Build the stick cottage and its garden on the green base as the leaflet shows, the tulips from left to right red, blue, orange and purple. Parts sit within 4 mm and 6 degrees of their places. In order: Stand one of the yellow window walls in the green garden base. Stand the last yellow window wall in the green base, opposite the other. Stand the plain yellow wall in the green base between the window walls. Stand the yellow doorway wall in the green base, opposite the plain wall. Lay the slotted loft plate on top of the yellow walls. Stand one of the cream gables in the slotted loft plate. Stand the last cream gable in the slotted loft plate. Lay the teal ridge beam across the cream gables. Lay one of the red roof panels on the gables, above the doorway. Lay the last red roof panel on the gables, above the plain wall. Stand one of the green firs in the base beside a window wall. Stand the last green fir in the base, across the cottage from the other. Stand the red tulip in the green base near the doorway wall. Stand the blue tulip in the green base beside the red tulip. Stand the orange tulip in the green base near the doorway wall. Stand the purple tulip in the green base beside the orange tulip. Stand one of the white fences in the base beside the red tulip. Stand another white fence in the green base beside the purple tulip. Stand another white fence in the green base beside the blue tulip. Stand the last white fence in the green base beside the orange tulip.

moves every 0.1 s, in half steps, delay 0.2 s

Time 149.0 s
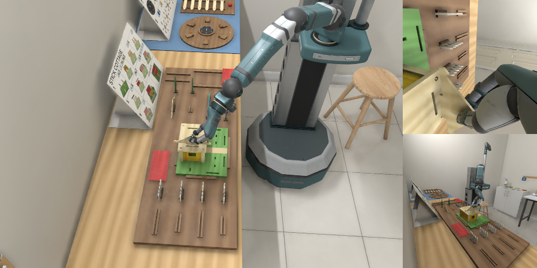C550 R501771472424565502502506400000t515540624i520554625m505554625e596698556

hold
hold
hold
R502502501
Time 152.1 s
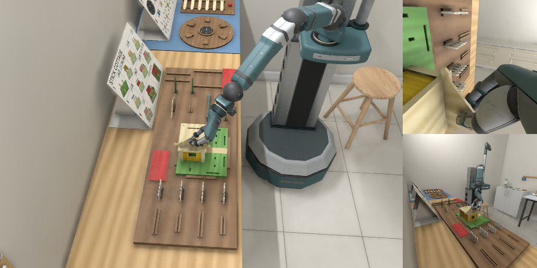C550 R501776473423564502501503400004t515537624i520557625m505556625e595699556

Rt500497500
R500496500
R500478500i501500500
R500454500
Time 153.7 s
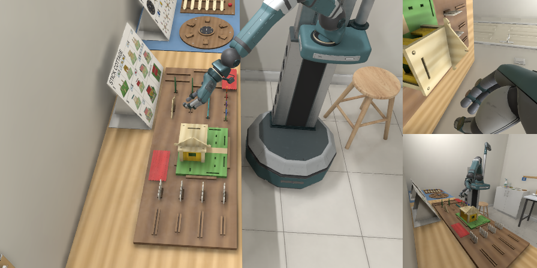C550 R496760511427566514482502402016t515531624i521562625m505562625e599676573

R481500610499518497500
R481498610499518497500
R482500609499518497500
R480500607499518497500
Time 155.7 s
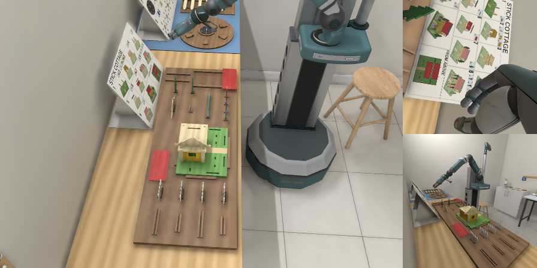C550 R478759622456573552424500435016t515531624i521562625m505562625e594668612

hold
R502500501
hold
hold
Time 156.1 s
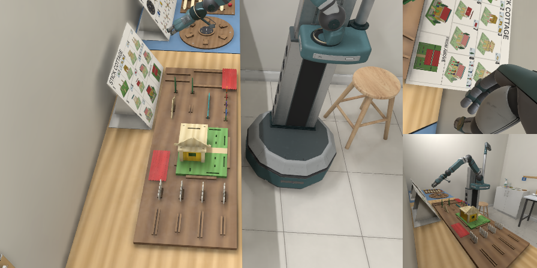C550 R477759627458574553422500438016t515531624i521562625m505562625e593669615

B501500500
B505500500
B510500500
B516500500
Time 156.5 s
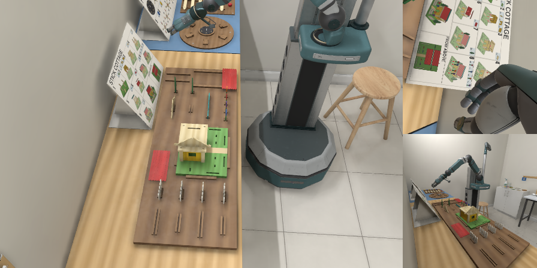C550 R478759627458574553422500438016t515531624i521562625m505562625e593669615

B521500500
B527500500
B532500501
B538500501
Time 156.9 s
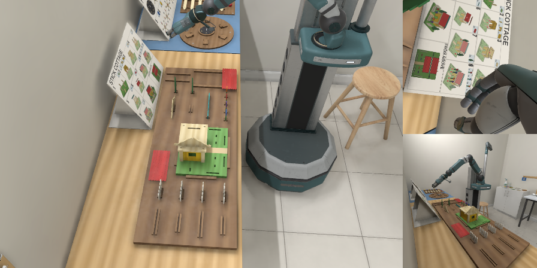C550 R477759620458574553422500438016t515531624i521562625m505562625e593669609

B542500501
B547500500
B551500500
B556500500
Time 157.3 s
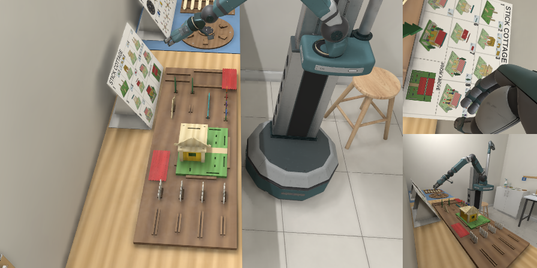C550 R475759604458574553422500438016t515531624i521562625m505562625e591669594

B559500501
B563500501
B566500501
B569500501
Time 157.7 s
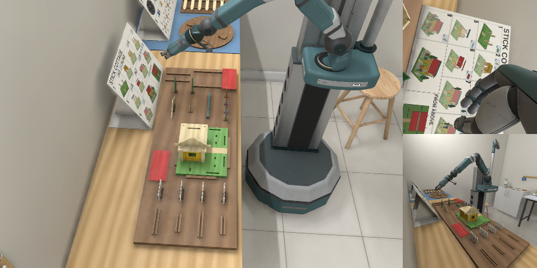C550 R473759580458574553422500438016t515531624i521562625m505562625e589669572

B571500501
B574500501
B575500501
B576500501
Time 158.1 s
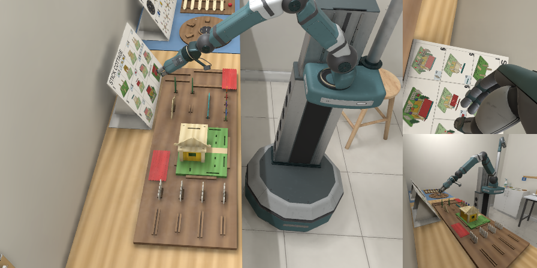C550 R471759551458574553422500438016t515531624i521562625m505562625e587669543

B578500501
B578500500
B578500500
B577500501
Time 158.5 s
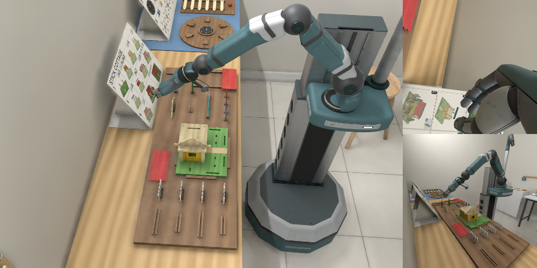C550 R468759523458574553422500437016t515531624i521562625m505562625e584669511

B577500501
B576500501
B575500501
B573500501
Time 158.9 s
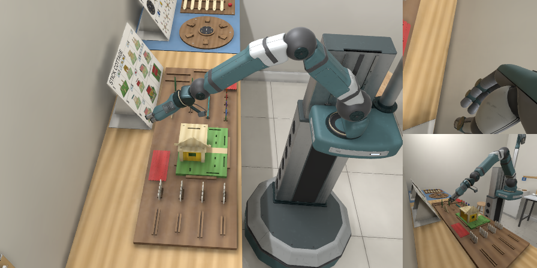C550 R465759486457574553422500437016t515531624i521562625m505562625e582669479

B570500501
B567500501
B564500501
B561500500
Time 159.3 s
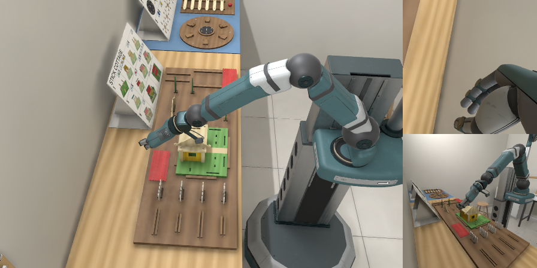C550 R463759459457574553422500437016t515531624i521562625m505562625e579669449

B558500500
B554500500
B549500501
B544500501
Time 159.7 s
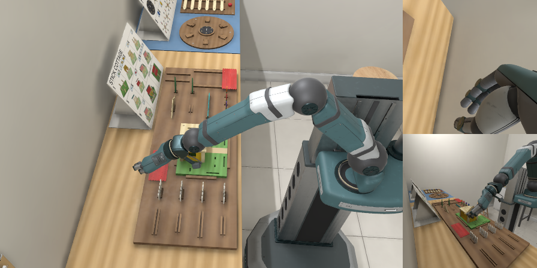C550 R461759431457574552422500437016t515531624i521562625m505562625e577669423

B540500501
B535500500
B530500500
B524500500
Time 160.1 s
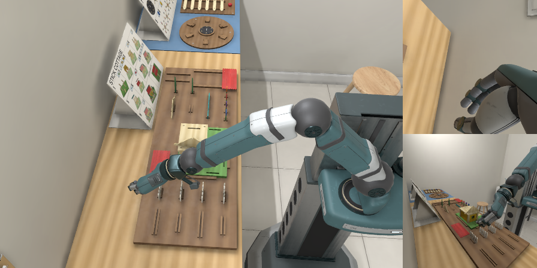C550 R460759414457574552422500437016t515531624i521562625m505562625e576669404

B518500500
B513500500
B508500500
hold
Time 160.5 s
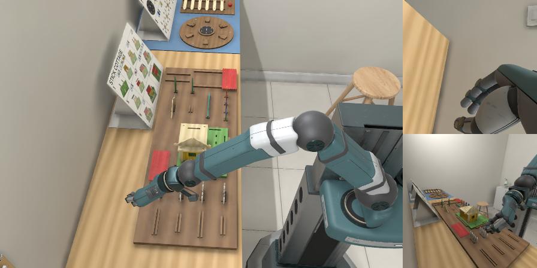C550 R459759403457574552423500437016t515531624i521562625m505562625e575669393

hold
hold
hold
hold
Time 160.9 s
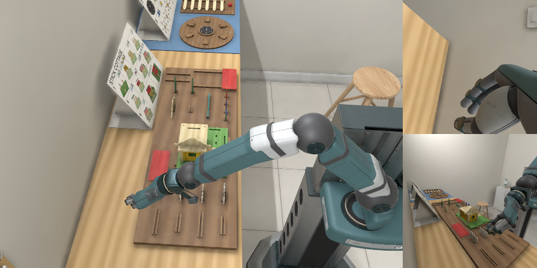C550 R459759401457574552423500437016t515531624i521562625m505562625e575669391

B500500499
B500500493
B501500482
B501500471
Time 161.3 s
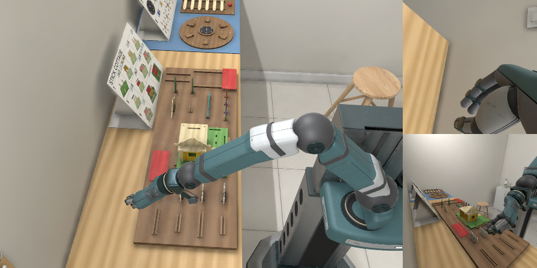C550 R459759402457574552422500437016t515531624i521562625m505562625e575669391

R501500503 B501500461
B501500452
R501500503 B502500442
R500500500500500500500 B502500435
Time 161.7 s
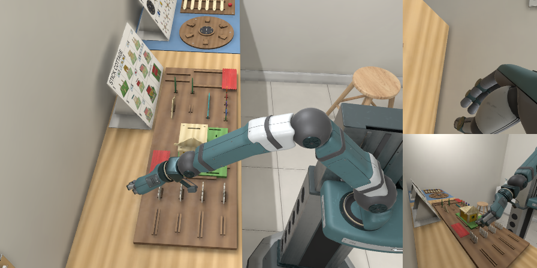C550 R459759418462574556417500444016t515531624i521562625m505562625e574669395

B502500429
R501500503 B502500424
B503500419
B503500417
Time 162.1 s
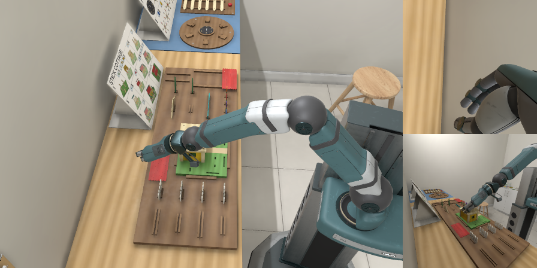C550 R465759450474574562408500461016t515531624i521562625m505562625e573669406

B503500416
B502500417
B502500418
B502500421
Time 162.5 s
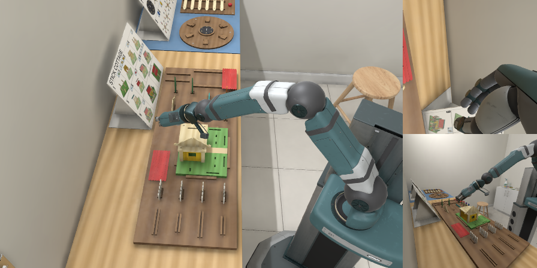C550 R481760488489574567401500484016t515531624i521562625m505562625e575669419

B503500426
B502500432
B502500439
R500498500 B502500447
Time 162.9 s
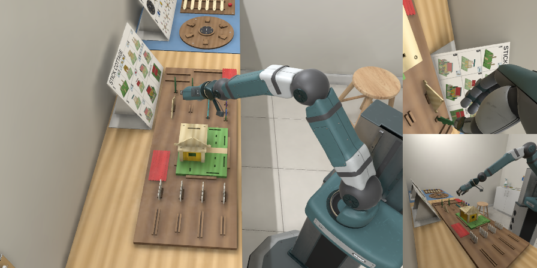C550 R504760520505574568400500507016t515531624i521562625m505562625e581669432

B502500457
R498500499 B501500466
R500500500 B500500477
R498500499 B500500487
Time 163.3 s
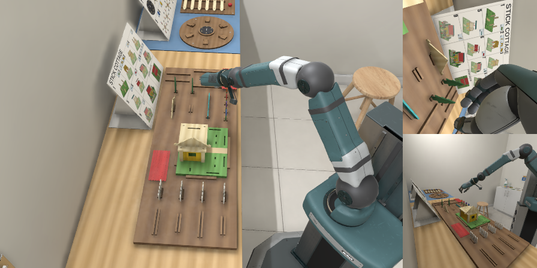C550 R522759537514574566402500521016t515531624i521562625m505562625e585669439

hold
R499500497
hold
hold
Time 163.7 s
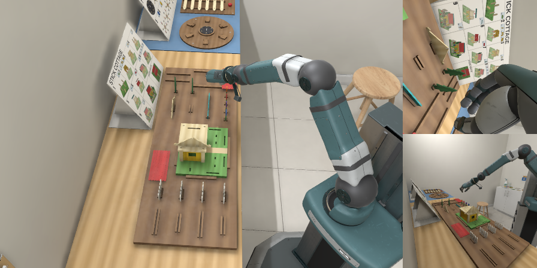C550 R526759540516574566403500524016t515531624i521562625m505562625e587669441

hold
R497500501
R487504505500498500500
R467512514500496500500
R444522522500494500500
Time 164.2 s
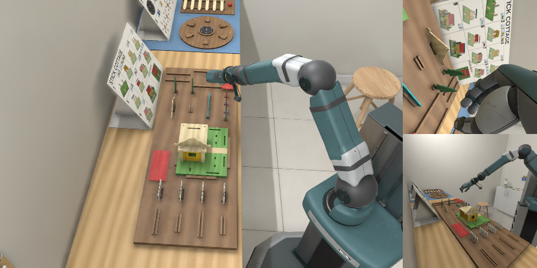C550 R526759540516574566403500524016t515531624i521562625m505562625e587669441

R423532528500492500500
R407540526500490500500
R393548522502490501500
R391554515502488501500
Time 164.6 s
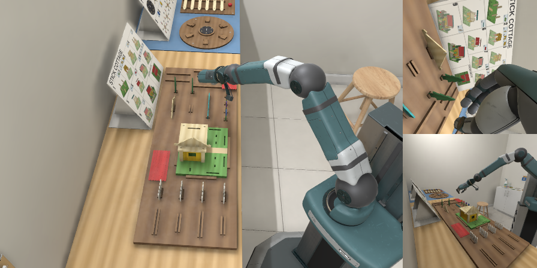C550 R518762543515574566402500521016t515531624i521562625m505562625e581676445

R393558505502488501500
R401558496502488501500
R413554489502490501500
R430546486502492501500
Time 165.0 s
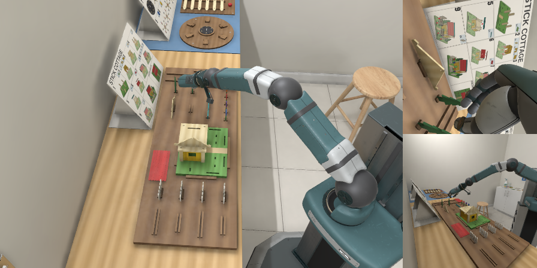C550 R497773548510574567401501514016t515531624i521562625m505562625e570695451

R449536487502494501500
R467522488502496501500
R483510493
hold
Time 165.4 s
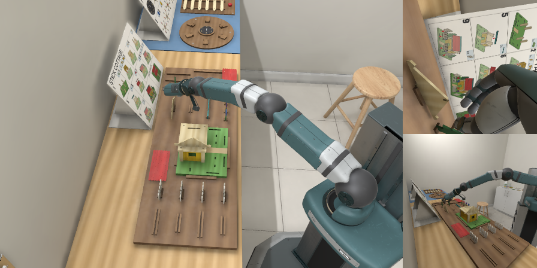C550 R479784546505574567400501507016t515531624i521562625m505562625e563712452

R498500499500500500500
hold
R501500498
R501520498
R499542497
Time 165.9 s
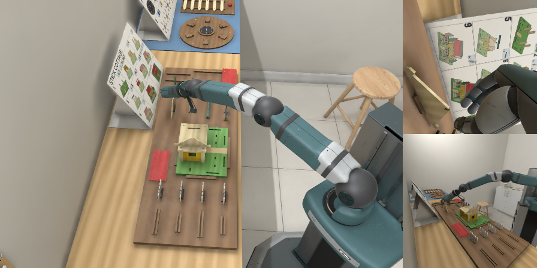C550 R477785546504573568400500506016t515531624i521562625m505562625e562714452

R498554499
R498550499502500501500
R500534500
hold
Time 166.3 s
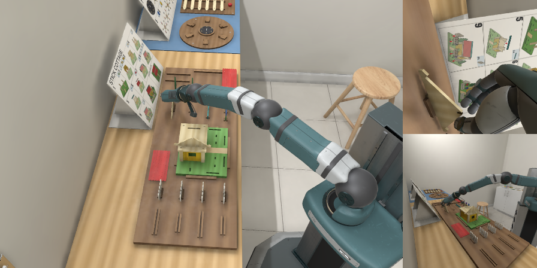C550 R477792545504574568400500506016t515531624i521562625m505562625e561719452

hold
hold
Rt500505500i500496500m499495500
hold
Rt500505500i500496500m500495500
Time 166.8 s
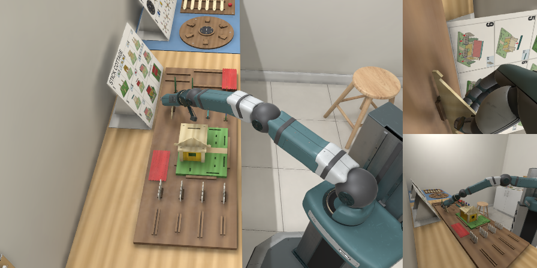C550 R477797545504573568400500506016t515531624i521562625m505562625e561722452

Rt500505500i500496500m500495500
Rt500505500i500496500m500495500
Rt500505500i500496500m500495500
Rt500500499i500496500m500500499
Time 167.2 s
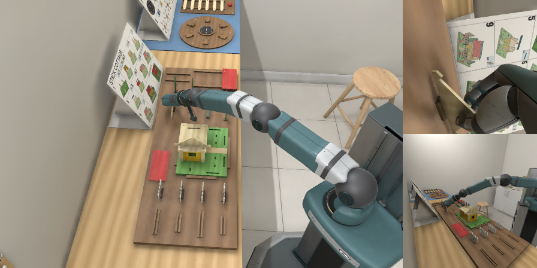C550 R477797545504573568400500506005t515537624i521557625m504556625e561722452

Rt500500499i500495500m500500499
Rt500507498i499499499m500497499
Rt501512497i499497498m500495499
Rt501516495i499494497m501494498
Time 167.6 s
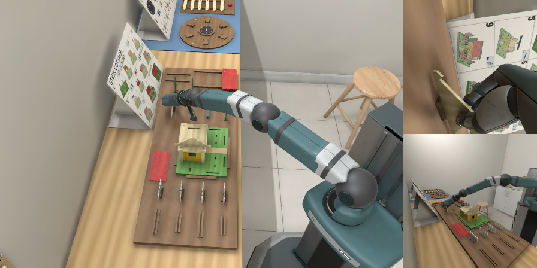C550 R477797545504573568400500506002t515537625i522554626m504554625e561722452

hold
R500494500t501513496
R500478500
R498454499
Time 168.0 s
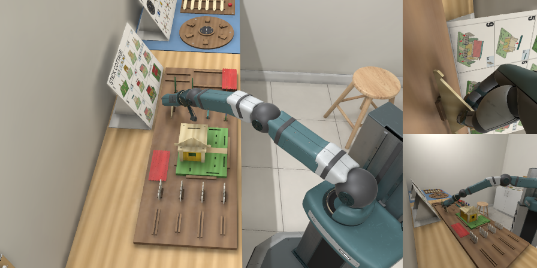C550 R477797545504573568400500506000t515540624i521554625m504554626e561722452

R499422497
R507406490
R526408472
R547428452
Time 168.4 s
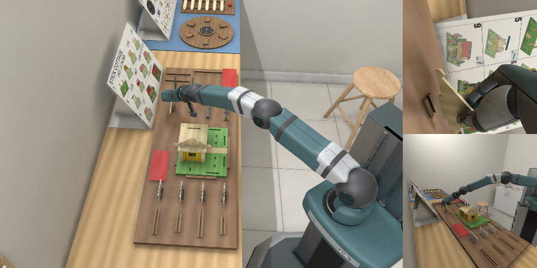C550 R477788545504573568400499506000t515540625i521554625m505554626e562715452

R565452433
R576470424498500499500
R579476419
R579478419
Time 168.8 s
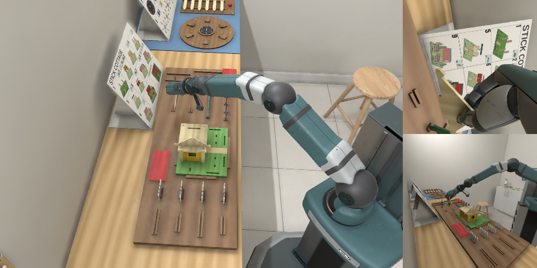C550 R485772536503573569400499506000t515540625i521554625m505554626e567691446

R579478419
R579478419m500493497
R579478419
R579478419499500497500
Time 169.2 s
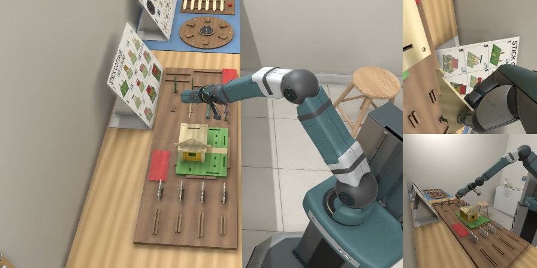C550 R501767519503573568400499506000t515540625i521554625m505554626e577671436

R578478420
R578476420498500499500
R578476420498500499500
R568482432
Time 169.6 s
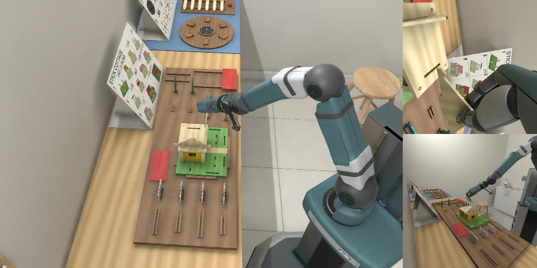C550 R517762502503573568400499505000t515540625i521554625m504553626e588658424

R540492462
hold
R501502503
hold
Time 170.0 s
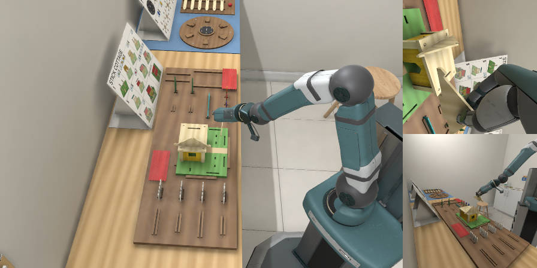C550 R530758488502573568400499505000t515540625i521554625m504553626e598651414

R500498500 B500500501
B500500507
B499500517
B498500529
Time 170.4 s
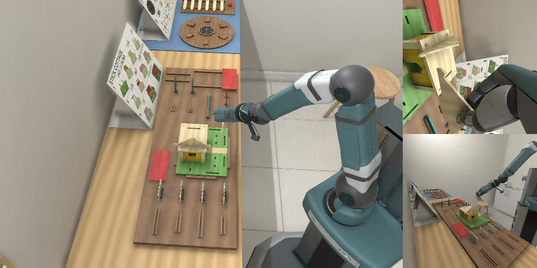C550 R530759488503573568400500505000t515540625i521554625m504553626e598651414

R499500497 B498500539
B497500548
B497500557
R500500500 B496500565
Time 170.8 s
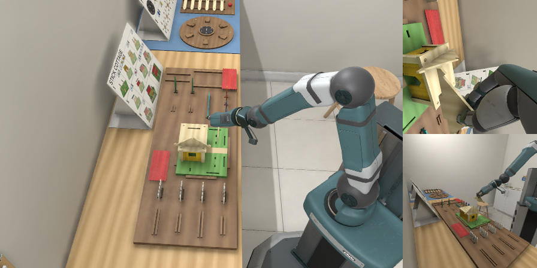C550 R524759481498573568400500497000t515540625i521554625m504553626e598651411

B496500571
R498500499 B496500576
B496500580
R499500497500498500500 B495500583
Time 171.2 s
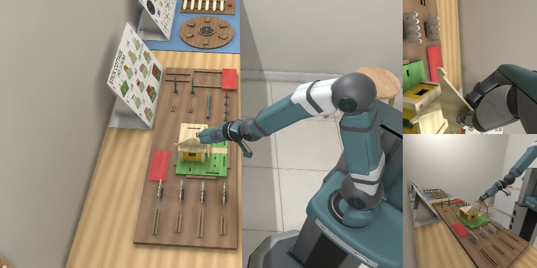C550 R513759460486573566402500479000t515540625i521554625m504553626e597651406

B495500584
B495500584
R500500500500500500500 B495500583
B495500580
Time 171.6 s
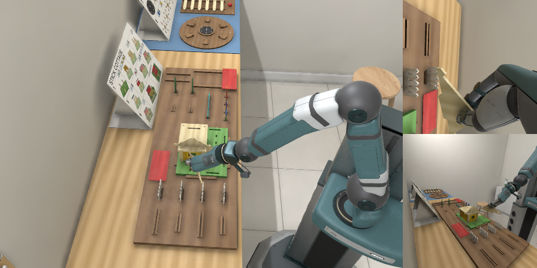C550 R503759432470573561410500457000t515540625i521554625m504553626e598651398

B496500575
Rt501512496m500493496 B496500570
B496500563
B496500555
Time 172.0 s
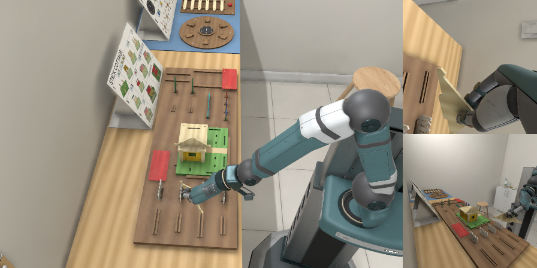C550 R501759402457573553422500437000t515540625i521554625m504553626e601651392

B497500546
R500500500 B498500537
R499500502 B499500526
B499500516
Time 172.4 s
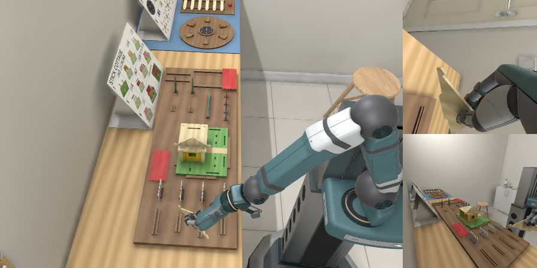C550 R503759381449573545434500425000t516540625i521554625m503552625e604651387

R499500502
B497500501
B492500499
B486500499
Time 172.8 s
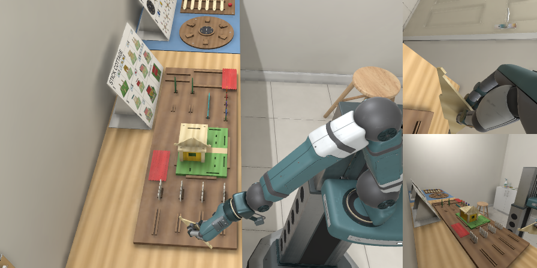C550 R505759375447573542438500422000t516540625i521554625m503552625e605651386

B481500500
B476500500
B471500501
Rt499512496 B466500501
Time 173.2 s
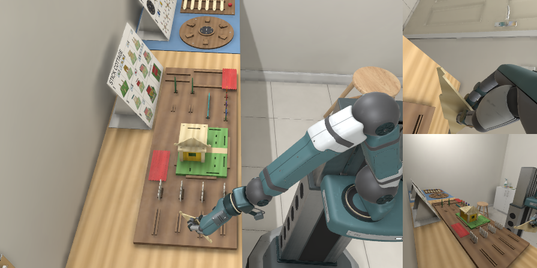C550 R505759380447573543437500422000t516540625i521554625m503552625e605651391

B461500501
B456500501
B452500501
B449500501
